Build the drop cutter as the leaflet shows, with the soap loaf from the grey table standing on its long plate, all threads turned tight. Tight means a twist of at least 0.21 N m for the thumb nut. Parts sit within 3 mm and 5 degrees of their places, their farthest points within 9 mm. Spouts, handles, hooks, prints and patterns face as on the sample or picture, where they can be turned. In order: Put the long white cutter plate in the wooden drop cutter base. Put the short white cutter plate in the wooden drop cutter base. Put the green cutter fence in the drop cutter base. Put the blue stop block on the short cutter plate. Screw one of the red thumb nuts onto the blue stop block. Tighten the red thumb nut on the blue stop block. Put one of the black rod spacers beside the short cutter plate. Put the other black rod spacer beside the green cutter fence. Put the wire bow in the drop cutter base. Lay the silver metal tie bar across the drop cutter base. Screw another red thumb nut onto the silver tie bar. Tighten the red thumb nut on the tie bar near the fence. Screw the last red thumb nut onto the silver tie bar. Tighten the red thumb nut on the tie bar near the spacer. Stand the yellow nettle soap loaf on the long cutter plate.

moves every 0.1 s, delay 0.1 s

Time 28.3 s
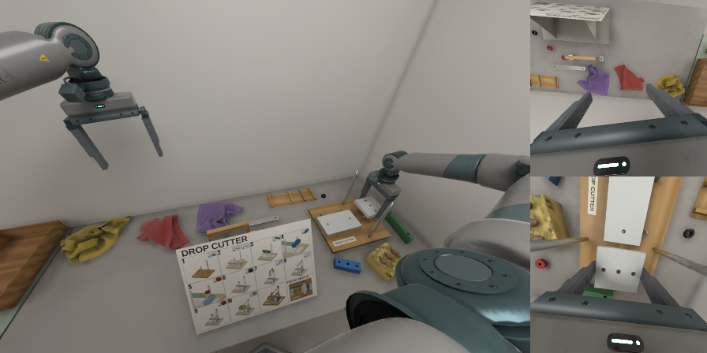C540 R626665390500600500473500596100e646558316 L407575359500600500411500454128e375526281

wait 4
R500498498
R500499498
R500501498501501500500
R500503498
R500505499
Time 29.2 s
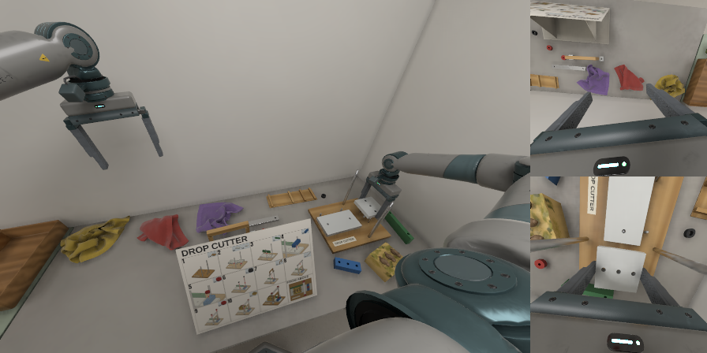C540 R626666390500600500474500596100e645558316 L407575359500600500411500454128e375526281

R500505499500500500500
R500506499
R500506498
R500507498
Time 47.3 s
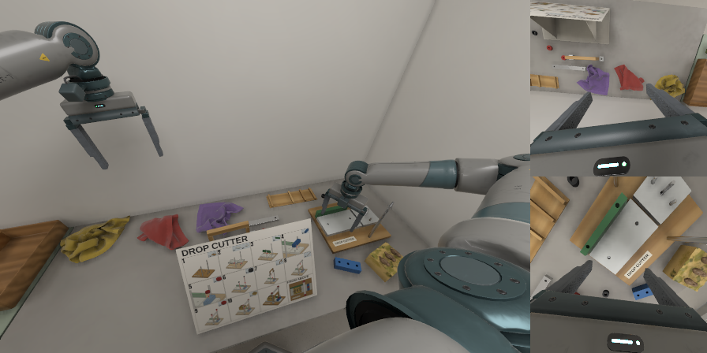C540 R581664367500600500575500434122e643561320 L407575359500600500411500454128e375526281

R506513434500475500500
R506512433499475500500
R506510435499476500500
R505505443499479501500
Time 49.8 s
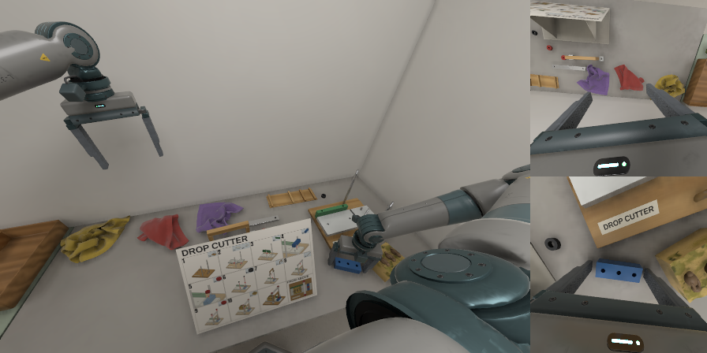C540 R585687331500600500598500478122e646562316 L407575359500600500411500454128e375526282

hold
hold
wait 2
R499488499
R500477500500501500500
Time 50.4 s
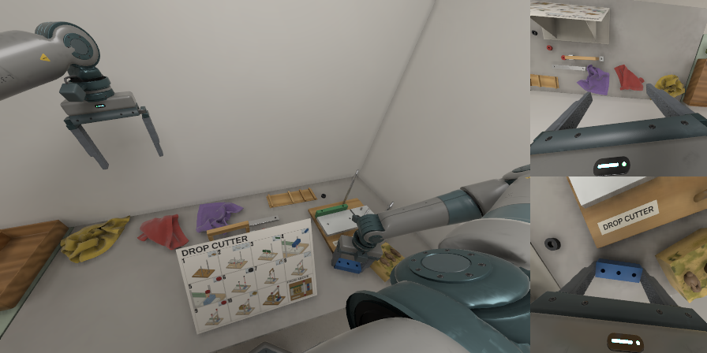C540 R585686331500600500598500478096e646562316 L407575359500600500411500454128e375526282

R501465507500504500500
R504458515500509500500
R507454526500515500500e510481482 Le502500502
R510452537500520500500
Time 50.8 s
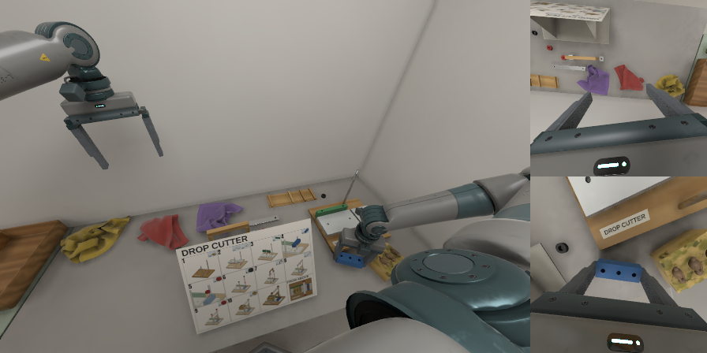C540 R586675335500600500596500471096e648555312 L407575359500600500411500454128e375526282

R512454547500523500500
R512457553500524500500
R513465558501524500500
R513473562501524500500
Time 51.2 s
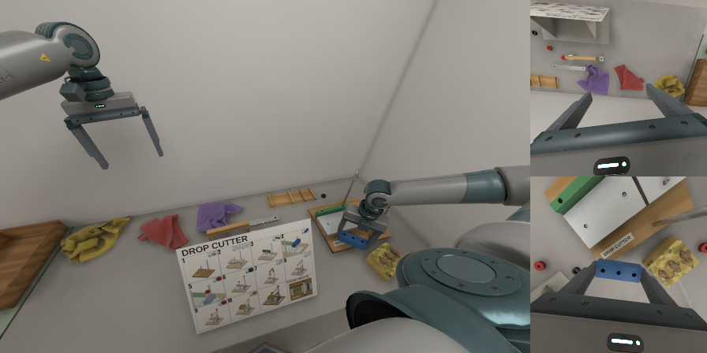C540 R589663349500600500587500451096e650552308 L407575359500600500411500454128e375526282

R515481564501525500500
R519487564501525500500
R527491559501525500500
R535495552501525500500
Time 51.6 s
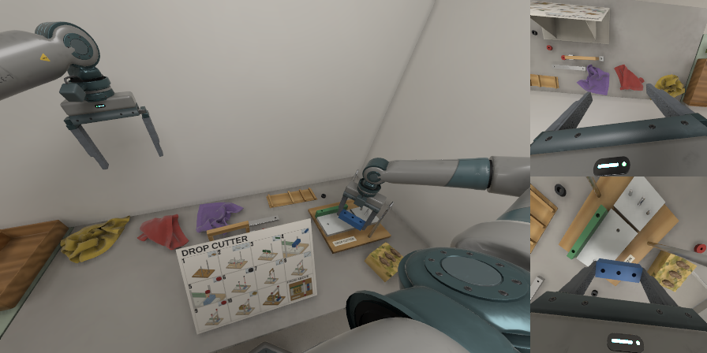C540 R595657371500600500569500427096e648555313 L407575359500600500411500454128e375526281

R544497544501525499500
R550499538501525499500
R556500531501524499500
R559502526501524500500
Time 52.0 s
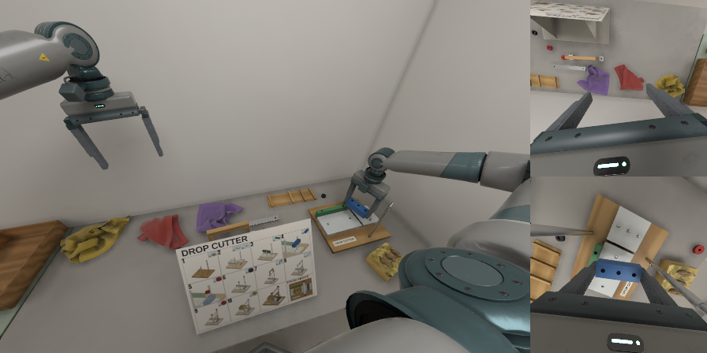C540 R607657383500600500550500413096e647556314 L407575359500600500411500454128e375526281

R554506519501520500500
R544509513501516499500
R529514507500510499500
R515516503500506499500
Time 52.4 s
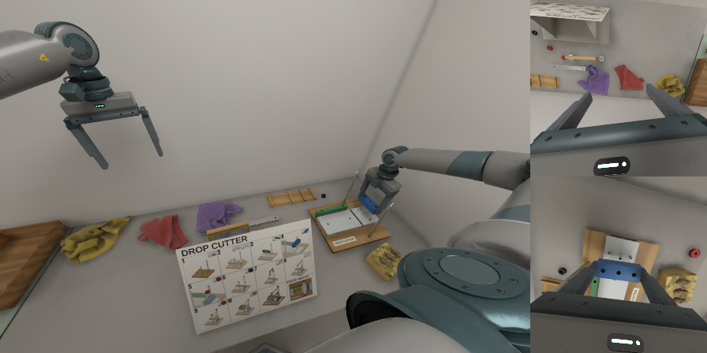C540 R624660390500600500529500404096e646556315 L407575359500600500411500454128e375526281

R506513501
hold
hold
hold
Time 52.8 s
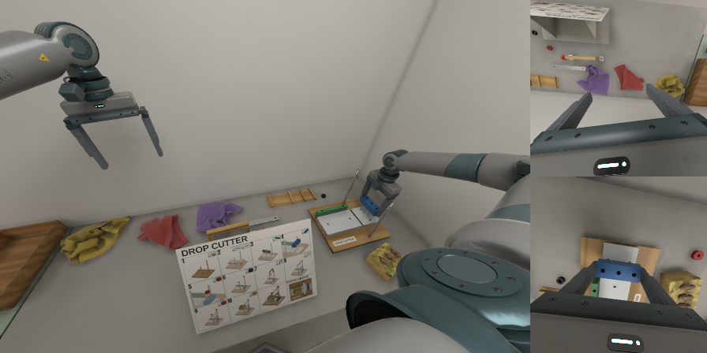C540 R626664390500600500527500404096e646558316 L407575359500600500411500454128e375526281

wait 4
R500499498
R500500497
R500501497
R500503497
R500505498
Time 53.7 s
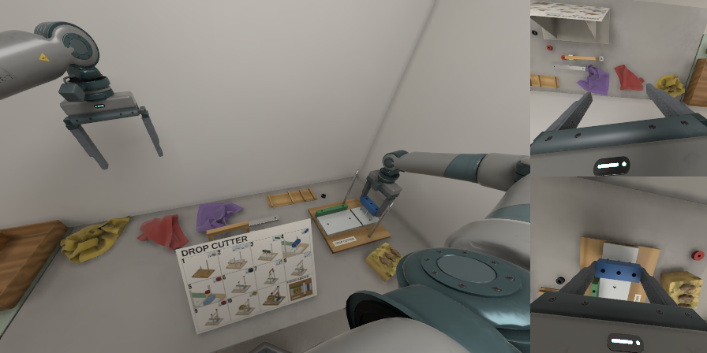C540 R626664390500600500527500404096e646558316 L407575359500600500411500454128e375526281

R499506498
R499506499
R500506499
R500506499
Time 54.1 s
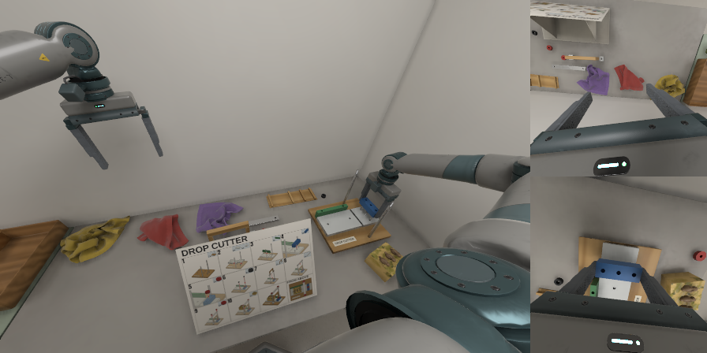C540 R626666390500600500527500404096e645558317 L407575359500600500411500454128e375526281

R500506498
R499505498
R499505498
R499505499
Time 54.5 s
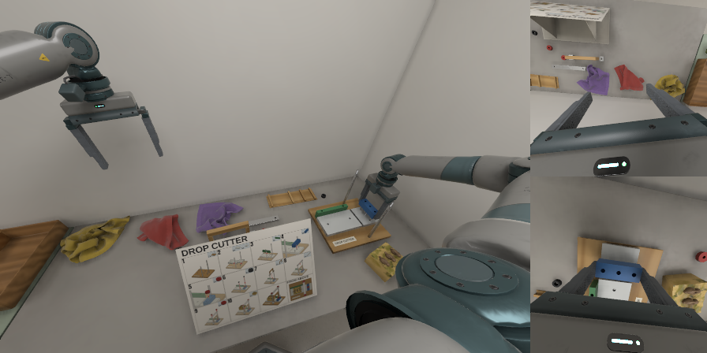C540 R626669390500600500527500404096e645559317 L407575359500600500411500454128e375526281

R500506499
R500506499
R500506499
R499506498
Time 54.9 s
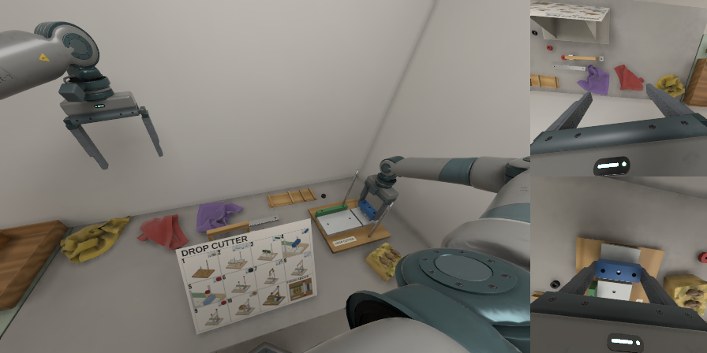C540 R626671390500600500527500404096e644560318 L407575359500600500411500454128e375526281

R499506498
R500506498
R500505499
R500505499
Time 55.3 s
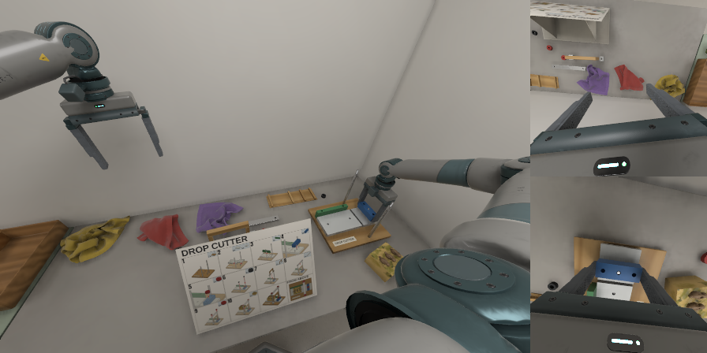C540 R626674390500600500527500404096e644561319 L407575359500600500411500454128e375526281

R499505499
R499506499
R499506499
R499506499
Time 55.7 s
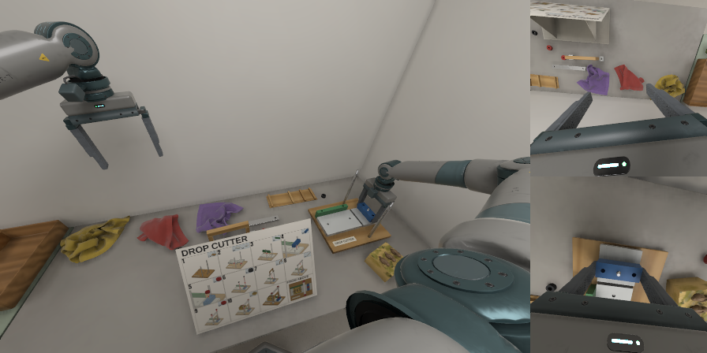C540 R626676390500600500527500404096e643562319 L407575359500600500411500454128e375526281

R500506498
R500505498
hold
hold
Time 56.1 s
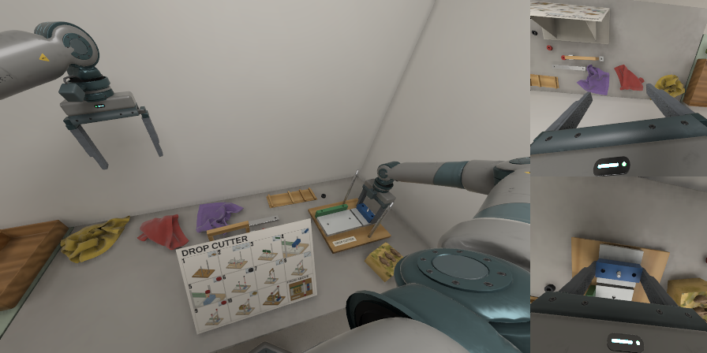C540 R626677390500600500527500404096e643563320 L407575359500600500411500454128e375526281

hold
R500501498
R500499498500500500513
hold
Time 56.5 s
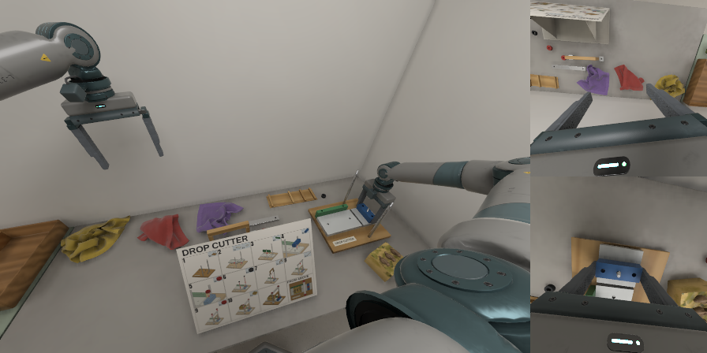C540 R626677390500600500527500404098e643563321 L407575359500600500411500454128e376526282

R500497499
hold
hold
hold
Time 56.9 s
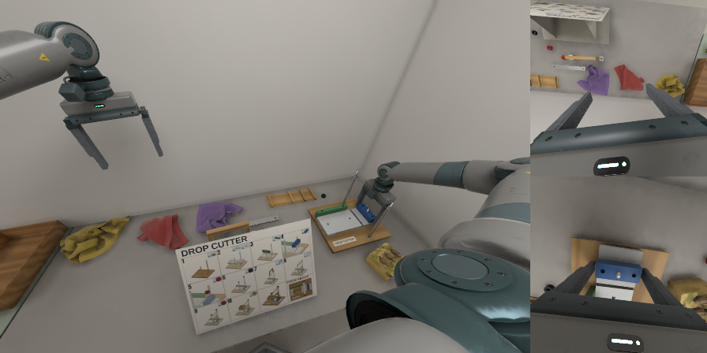C540 R626677390500600500527500404109e643562320 L407575359500600500411500454128e375526281

hold
hold
R499485499
R499469498
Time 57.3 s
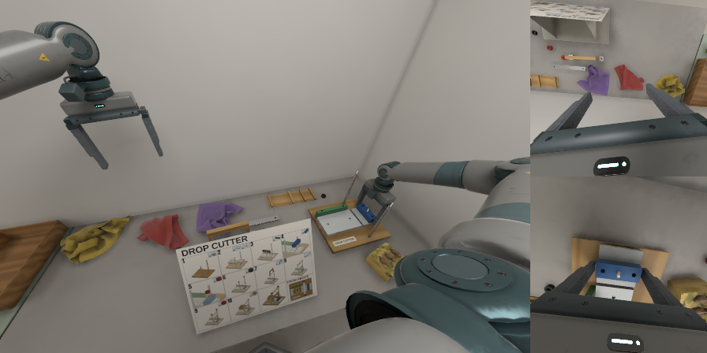C540 R626676390500600500527500404109e643562320 L407575359500600500411500454128e375526281

R500450497
R502439493
R506439487
R510447480500500500460e516479472
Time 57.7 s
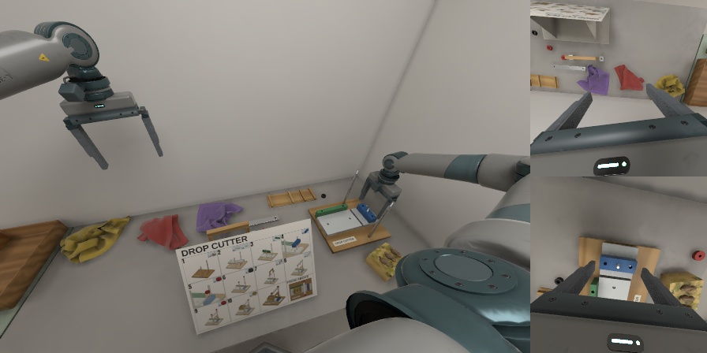C540 R626663389500600500527500404109e646558316 L407575358500600500411500454128e375526281

R514462470500500500460e516481467
R519477459500500500460
R525493448500500500484
R529505440
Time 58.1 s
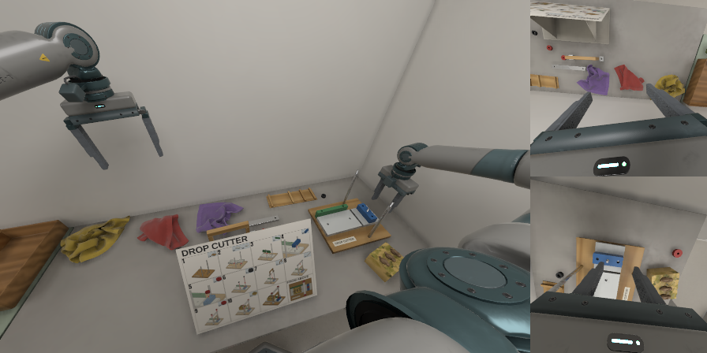C540 R632651378501600501527500404056e652549302 L407575359500600500411500454128e375526281

R531515436
R531522435
R531525435e507483467
R531527435e506486468
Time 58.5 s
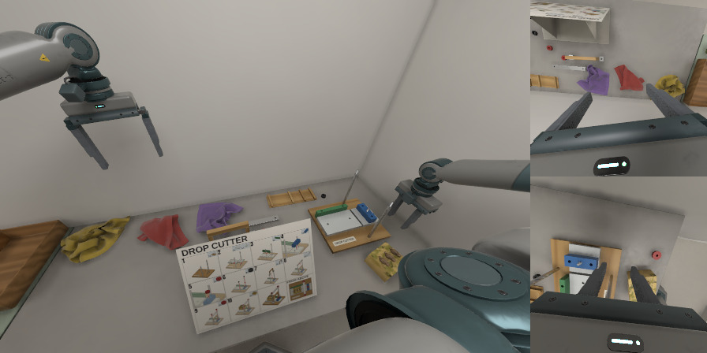C540 R641656361501600501527501404056e655542292 L407575359500600500411500454128e375526282

R531528436
R530528438
R526525446
R520520457
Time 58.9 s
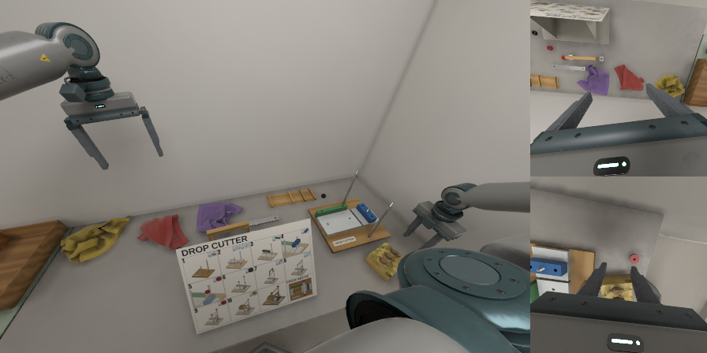C540 R651666340500600501527501404056e657537281 L407575359500600500411500454128e375526282

R512512473
R506506485
hold
hold
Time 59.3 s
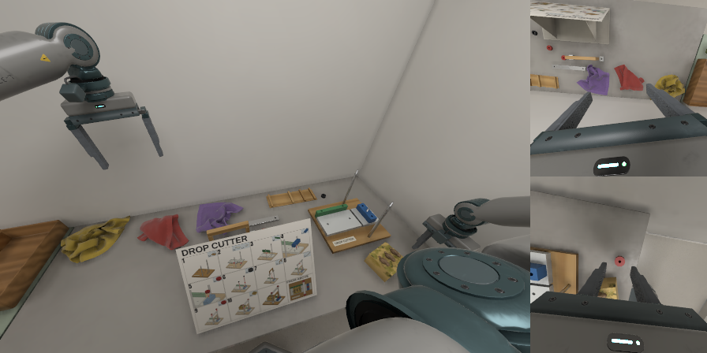C540 R654670334500600501527500404056e657536279 L407575359500600500411500454128e375526282

hold
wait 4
R500511499
R500524499
R500534499
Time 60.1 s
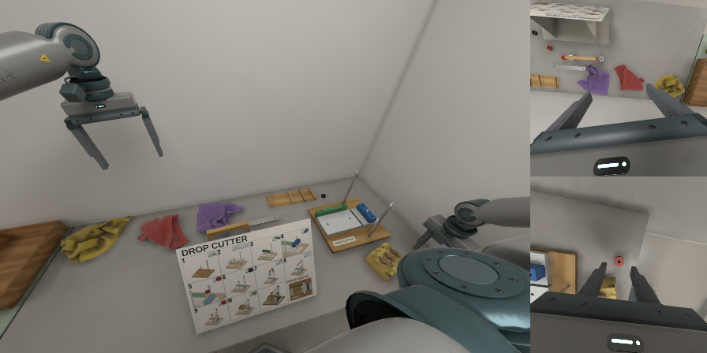C540 R654671334500600500527500404056e657538281 L407575359500600500411500454128e375526282

R501537498e498523525
R500535498e498524523
R500531498500500500500e497520522
R500521499
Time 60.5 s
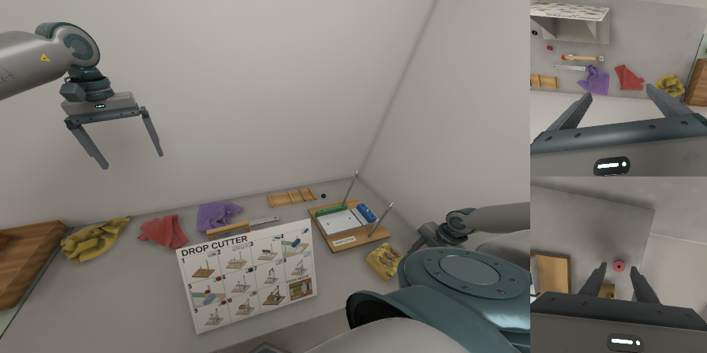C540 R655681333500600500527500404056e657542286 L407575359500600500411500454128e375526282

hold
hold
hold
hold
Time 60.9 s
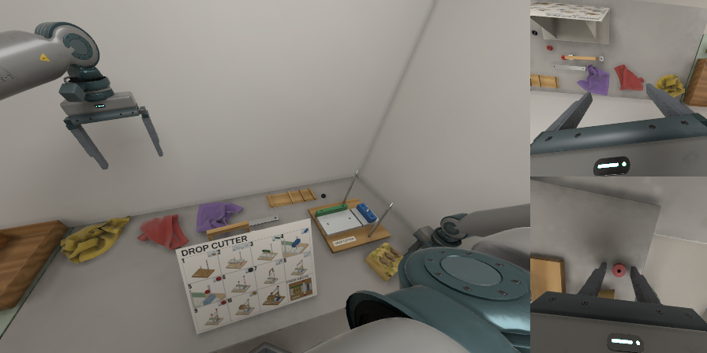C540 R655687334500600500527500404056e656546290 L407575359500600500411500454128e375526282

R500499498500500500460
hold
hold
hold
hold
